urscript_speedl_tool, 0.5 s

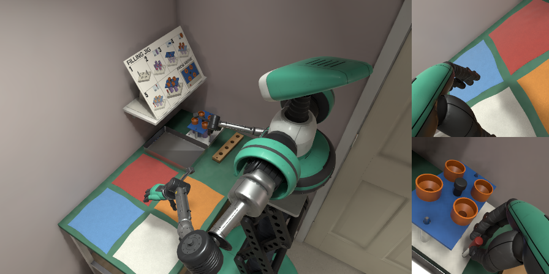R 37 1177 1238, -20 97 10, 36 -3 93, 6, tips 15 36 124, 24 56 125, 6 56 125, -10 43 56, -22 42 51. L -165 1069 704, 1 100 0, 86 0 -51, 96, tips 15 12 123, 21 -106 124, 4 -106 125, -13 -107 122, -28 -104 102. Base. Camera 1273, 1 70 71, 100 -1 0

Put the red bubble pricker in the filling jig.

speedl(in_tool([-0.005, 0.001, 0.013, 0.00, 0.00, 0.00]), a=5) # right
rq_move(255) # right
set_thumb([0.000, 0.000, 0.000]) # right
set_index([0.000, 0.000, 0.000]) # right
set_middle([0.000, 0.000, 0.000]) # right
set_ring([0.000, 0.000, 0.000]) # right
set_little([0.000, 0.000, 0.000]) # right
speedl(in_tool([0.000, 0.000, 0.000, 0.00, 0.00, 0.00]), a=5) # left
rq_move(0) # left
set_thumb([0.000, 0.000, 0.000]) # left
set_index([0.000, 0.000, 0.000]) # left
set_middle([0.000, 0.000, 0.000]) # left
set_ring([0.000, 0.000, 0.000]) # left
set_little([0.000, 0.000, 0.000]) # left
set_base([0.000, 0.000, 0.000])
